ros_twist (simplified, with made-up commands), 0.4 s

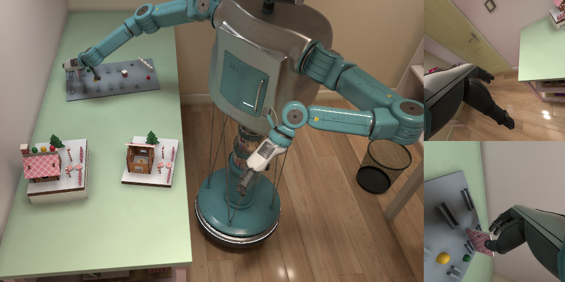R 363 -777 84, -41 -58 -70, 82 -58 0, 22, tips 15 28 124, 22 65 125, 5 66 125. L 412 294 313, 0 0 -100, -100 0 0, 96, tips 15 12 123, 21 -106 124, 4 -106 125. Base. Camera 995 622 1162, -52 -44 -73, -69 72 6

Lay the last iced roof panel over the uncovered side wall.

right_twist: {linear: {x: -0.001, y: 0.000, z: -0.038}, angular: {x: 0.00, y: 0.00, z: 0.00}}
right_gripper: {position: 0.022}
right_thumb: {thumb_x: 0.000, thumb_y: 0.000, thumb_z: 0.000}
right_index: {index_x: 0.000, index_y: 0.000, index_z: 0.000}
right_middle: {middle_x: 0.000, middle_y: 0.000, middle_z: 0.000}
left_twist: {linear: {x: 0.000, y: 0.000, z: 0.000}, angular: {x: 0.00, y: 0.00, z: 0.00}}
left_gripper: {position: 0.096}
left_thumb: {thumb_x: 0.000, thumb_y: 0.000, thumb_z: 0.000}
left_index: {index_x: 0.000, index_y: 0.000, index_z: 0.000}
left_middle: {middle_x: 0.000, middle_y: 0.000, middle_z: 0.000}
cmd_vel: {linear: {x: 0.000, y: 0.000}, angular: {z: 0.000}}
